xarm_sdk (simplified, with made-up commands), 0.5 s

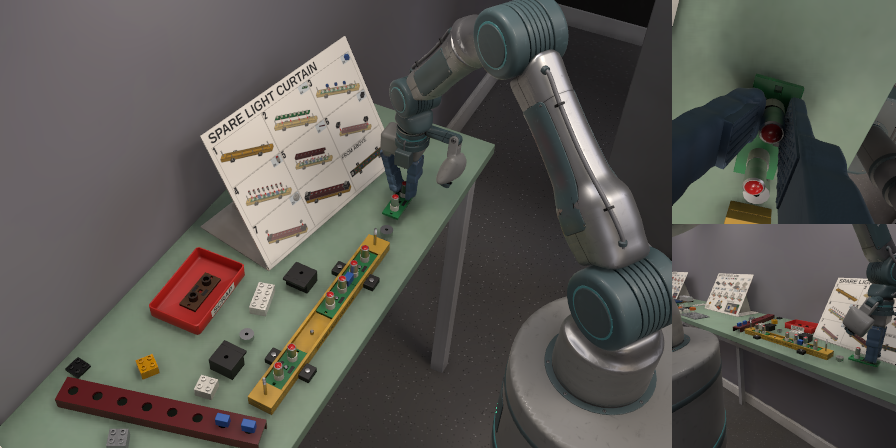R 490 -352 44, 0 -1 -100, -100 8 0, 15. Base. Camera 75 899 1276, 30 -64 -71, -91 -42 0
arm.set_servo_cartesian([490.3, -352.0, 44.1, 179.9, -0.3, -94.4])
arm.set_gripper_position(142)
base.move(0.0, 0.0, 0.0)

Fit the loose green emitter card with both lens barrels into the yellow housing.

arm.set_servo_cartesian([490.2, -352.1, 56.2, 179.8, -0.3, -94.4])
arm.set_gripper_position(119)
base.move(0.0, -0.1, 0.0)
